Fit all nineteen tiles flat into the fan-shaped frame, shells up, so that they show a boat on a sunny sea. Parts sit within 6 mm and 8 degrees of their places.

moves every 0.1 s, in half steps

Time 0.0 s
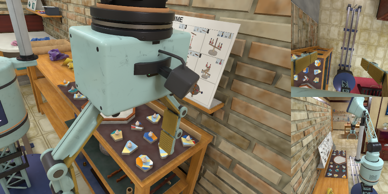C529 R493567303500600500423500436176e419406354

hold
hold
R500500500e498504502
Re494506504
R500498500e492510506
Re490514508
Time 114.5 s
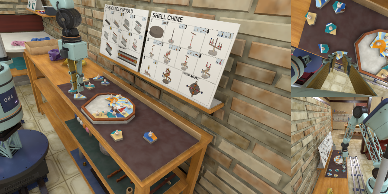C529 R412610471500600500581500441028e363418476

hold
hold
R500510500
R500522500
R500528500
R500528500
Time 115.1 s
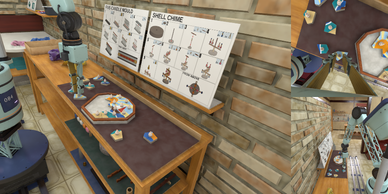C529 R412613470500600500581500441028e367421475

R500524500
R500522500
R500514500
R500508500
hold
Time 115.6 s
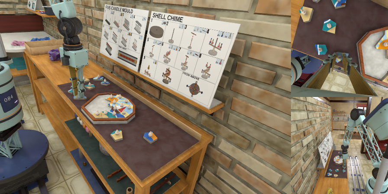C529 R412619470500600500581500441028e371424475

hold
hold
R500500500500500500472
hold
hold
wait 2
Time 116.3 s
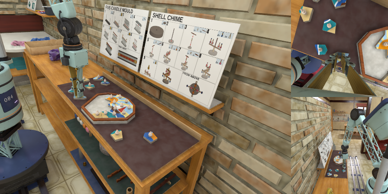C529 R412619470500600500581500441016e371424475

hold
R500496500
R500480500
R503460501
R515438500500496500500
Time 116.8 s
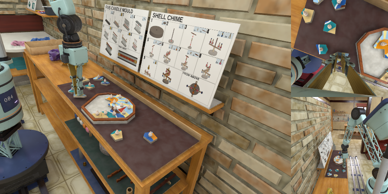C529 R412614471500600500581500441015e367421475

R532426500500488500500
R565438500501476502500
R595462501501466502500
R618488500501462502500
R626500502500462500500
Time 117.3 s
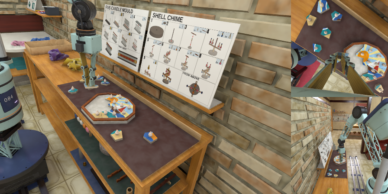C529 R432601471498600501593502463015e366420477

R613520503500470496500
R587534502500480494500
R552538501
R524536501500498494500
R508524499
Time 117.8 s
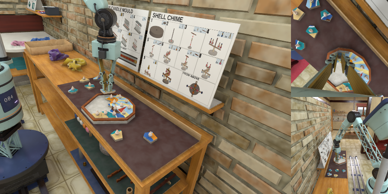C529 R452608471498600500598502478015e381431477

R502516499
R500506500
hold
hold
hold
R500506500
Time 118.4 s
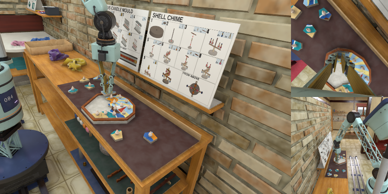C529 R452610471500600500598500478015e381431477

R500510500
R500512500
R500508500
R500510500
R500510500
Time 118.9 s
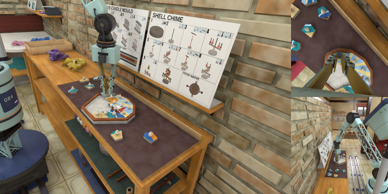C529 R452613471500600500598500478015e383433477

R501510504
R504508505
R504506505
hold
R501500502
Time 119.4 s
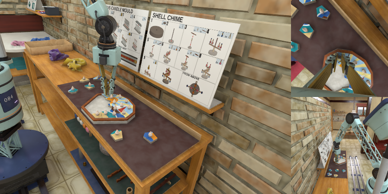C529 R453615472500600500598500478015e385434477

hold
hold
R500502500500500500512
hold
hold
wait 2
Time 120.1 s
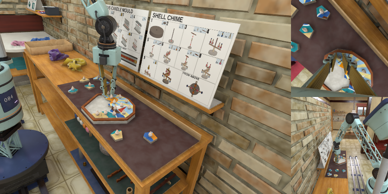C529 R453615472500600500598500479027e385434477

hold
R500490500
R500474500
R497456508
R493448520502502499500
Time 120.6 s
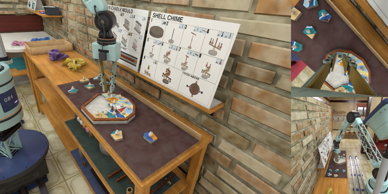C529 R453608473500600500598500478028e381431478

R481454544503506501500
R466470576504512500500
R454486602506518500500
R448494613506522500500
R448500618508522499500
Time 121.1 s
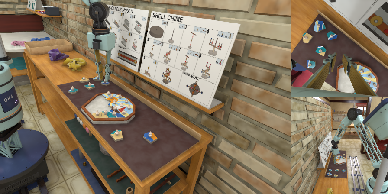C529 R442602497502600503593499464028e371423489

R445502621510524498500
R445500621512524497500
R445500621512524497500
R449504611512524497500
R455514598512522497500
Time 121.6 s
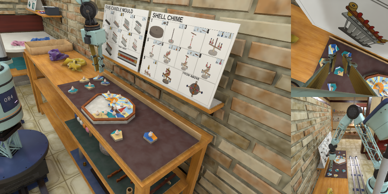C529 R427603529509599508582498443028e361418505

R467524573511518500500
R480528542509514501500
R491526516507508502500
R497518503
R500508500
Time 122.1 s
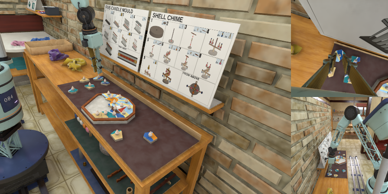C529 R423609537510599511577500436028e363421512

R501502502502500499500
R501500502
hold
hold
R500510500
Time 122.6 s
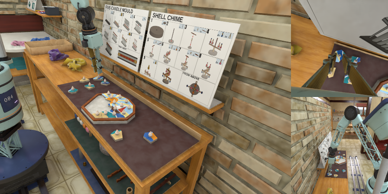C529 R423609537511599512576500436028e363421512

R500522500
R500528500
R500528500
R500524500
R500522500
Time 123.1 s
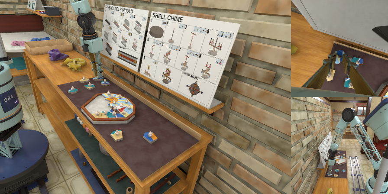C529 R424616537510599512576500436028e369425513

R500514500
R500508500
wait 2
R500500500
hold
R500500500500500500472
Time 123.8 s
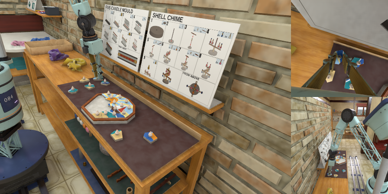C529 R424618537510599512576500436028e371426514

hold
hold
hold
R500498500
R500482500
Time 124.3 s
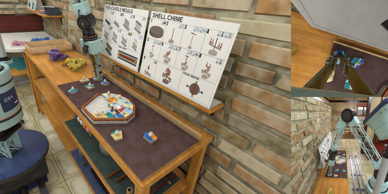C529 R424618537510599512576500436015e371426514

R501462497
R501438487500504500500
R507428474501512502500
R512436448501532502500
R519458428499550503500
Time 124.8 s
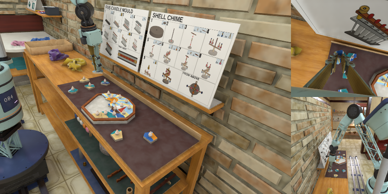C529 R425603531512599511568500427015e358417506

R518480426498558501500
R517496433497562499500
R516502438496562500500
R514500438496560500500
R514500438496560500500
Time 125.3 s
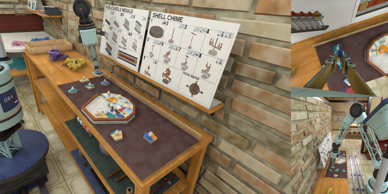C529 R429600515515599505524502403015e357415499

R515502440496560500500
R517502440496560501500
R518500437497562499500
R517500435497564499500
R518502431496566500500
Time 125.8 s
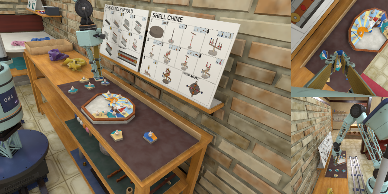C529 R433600496515599496461502408015e359416494

R520502425496572501500
R522502420496574501500
R523502411496572500500
R524508409496562500500
R523522416497542499500
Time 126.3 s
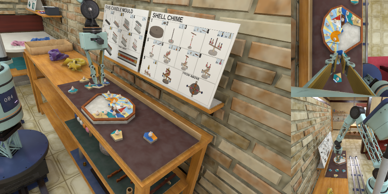C529 R439600474507599488413500451015e366420485

R518536432496522500500
R510538460495508498500
R505532485
R501520497
R500514500
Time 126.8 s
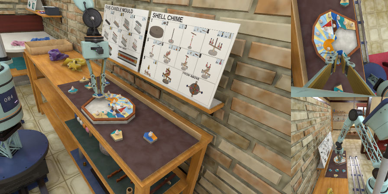C529 R442609464506599486408500460015e374425480

hold
hold
hold
R500502500
R500506500500502500500
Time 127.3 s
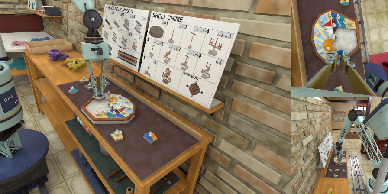C529 R442610464507599485408500460015e374426480

R500508500
R500510500
R498510501
R500510500
R500510500
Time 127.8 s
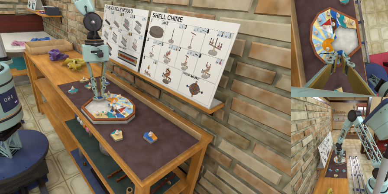C529 R442612464506599485408500460015e376427480

R500510504
R500508506
R500504506
R500502504
hold
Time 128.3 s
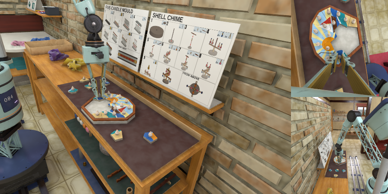C529 R442614465507599485408500460015e378428481

hold
R499502503501500502512
hold
R500500500
hold
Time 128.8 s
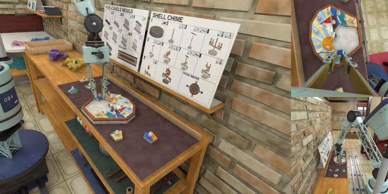C529 R442614465506599485408499460028e378429481

R500496500
R500480500
R500462504502498499500
R500452515502496499500
R498454533500486500500
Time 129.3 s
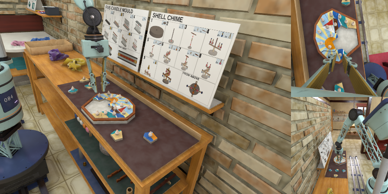C529 R442607467507599486409500459028e372424481

R495468562498464501500
R493484580498444501500
R493494585500432500500
R492500578503426501500
R493500574503428501500
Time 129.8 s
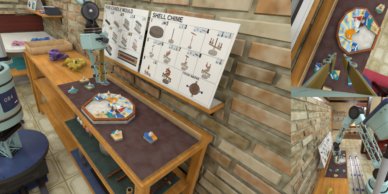C529 R440602487513599489442499418028e365420491

R494502567503434501500
R493502565504438500500
R495502562505438502500
R495500564503438503500
R496502562503440501500
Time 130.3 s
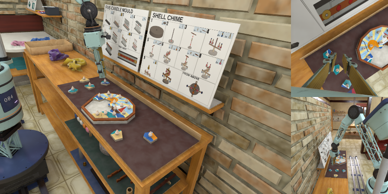C529 R438602506516599499505498400028e363419497

R496506560504440500500
R496512555504440500500
R497518553503442501500
R499522541503448501500
R501524525504458500500
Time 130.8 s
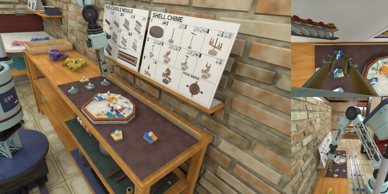C529 R438606520513599507555498417028e366421502

R500522511504474500500
R499516503
R500506500
hold
R500500500
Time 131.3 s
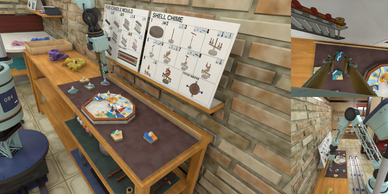C529 R438609521513599509561500421028e369423502

hold
hold
R500508500
R500518500
R502526499
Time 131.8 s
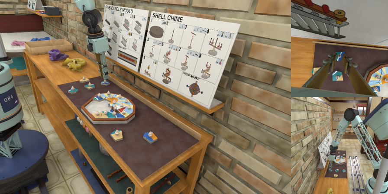C529 R438611521513599510561500421028e371424502

R500530500
R500528500
R500522500
R500514500
R500510500
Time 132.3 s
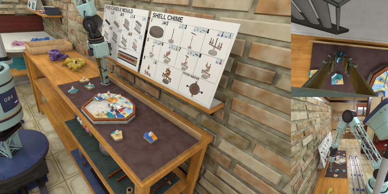C529 R438618521513599510561500421028e376428503

hold
hold
R500500500500500500472
hold
hold
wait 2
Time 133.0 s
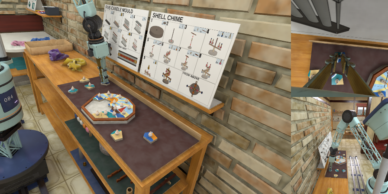C529 R438618521513599510561500421016e376429503

hold
hold
R500488500
R500472500
R502448493500496500500
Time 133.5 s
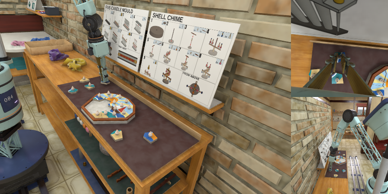C529 R438616521513599510561500421015e374427503

R503432481500494500500
R507432458501480502500
R515448436501464502500
R518472422499454503500
R520490419498450501500
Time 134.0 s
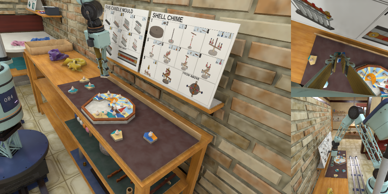C529 R440600508510599513579500439015e365420492

R519500417498448501500
R519500413498446501500
R520502408497440499500
R522504403497436499500
R525502395497434499500
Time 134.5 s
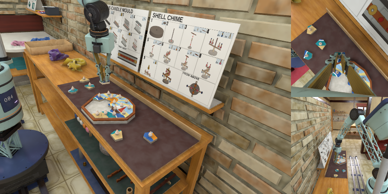C529 R446600483501599517600500491015e372424476

R526500391497430499500
R526502386497426499500
R527502384496426500500
R526506382496434500500
R525510389496446500500
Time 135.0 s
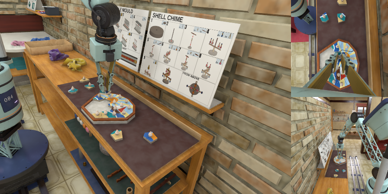C529 R453600452491598515583499555015e380433459

R520522410495466498500
R514536438495484498500
R508538465495494498500
R506532487
R502518499
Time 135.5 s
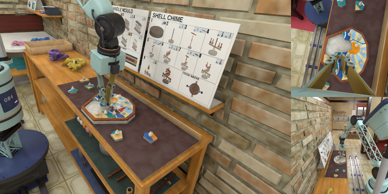C529 R456607436489599513572499569015e387441451

R501512502497500499500
hold
hold
hold
R500502500
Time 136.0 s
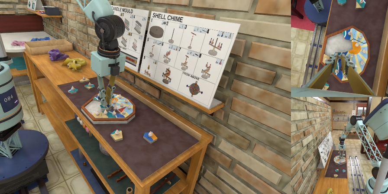C529 R456609436489599512572500569015e387441451

R498506501
R498508501
R500510500
R500510500
R500510500
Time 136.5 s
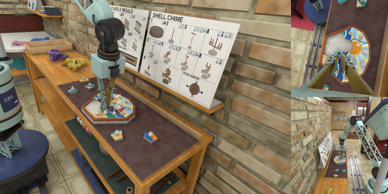C529 R456612436489599512572500569015e388442451

R500510500
R504510499
R506508500
R506504500
R506502500
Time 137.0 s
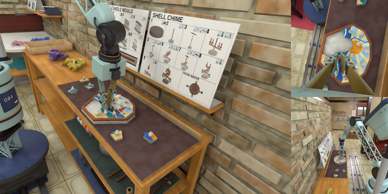C529 R457614436489599512572500569015e390444450

hold
hold
hold
hold
R500502500500500500512
hold
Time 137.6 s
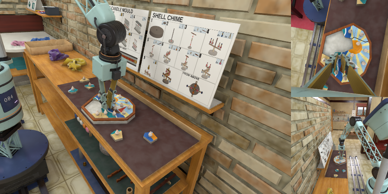C529 R458614436489599511572500569021e390444450

hold
hold
R500494500
R500478500
R503462497
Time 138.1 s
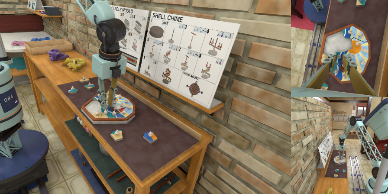C529 R458611436489599511572500569028e389443451

R504452490500502500500
R512456470500506500500
R523470444497514497500
R535484420494522496500
R543492401494526496500
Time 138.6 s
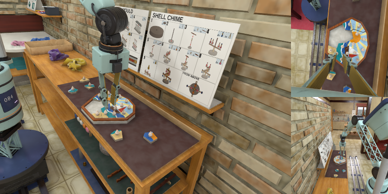C529 R464602422493599510581500559028e386441447

R546502394491528495500
R545506392489530494500
R539508403489530494500
R533522425489530494500
R523530450487526494500
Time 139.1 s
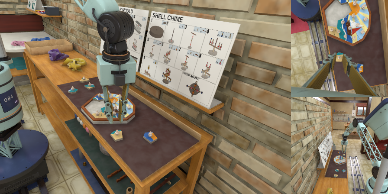C529 R474605397498600504594500534028e390450434

R513530473490520496500
R503522490492512497500
R499516498
R501508502
hold
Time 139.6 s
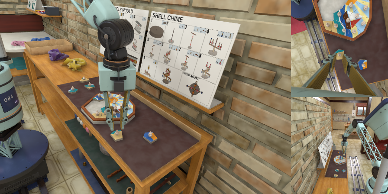C529 R475610395500600501596500527028e391452433

hold
hold
R500512500
R500522500
R500530500
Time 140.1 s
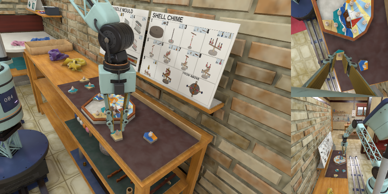C529 R475613395499600500596500528028e392454433

R500528500
R500524500
R498520501
R498514501
R500510500
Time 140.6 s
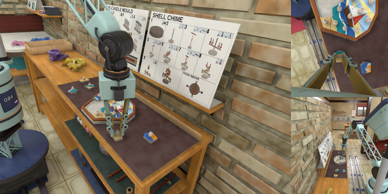C529 R475619395500600500596500528028e395457432

hold
hold
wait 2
R500500500500500500472
hold
hold
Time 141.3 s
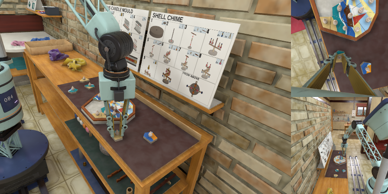C529 R475619395500600500596500528024e395457432

hold
hold
hold
R500492500
R500476500
